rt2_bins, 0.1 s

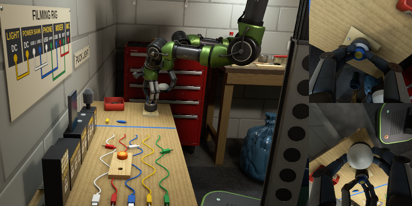R 472 -2 895, 0 0 -100, -100 7 0, 47, tips 0 -33 145, 12 32 146, -12 30 145. L 492 126 866, -7 5 -100, 74 -67 -9, 20, tips 0 17 143, 12 -17 146, -12 -22 147. Camera 89 1283 1232, 30 -91 -30, -94 -33 5

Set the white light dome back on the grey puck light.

0 128 128 128 128 128 128 189 128 128 128 128 128 128 128 128 128 128 128 128 128 128 130 232 128 136 130 128 121 130 128 120 130
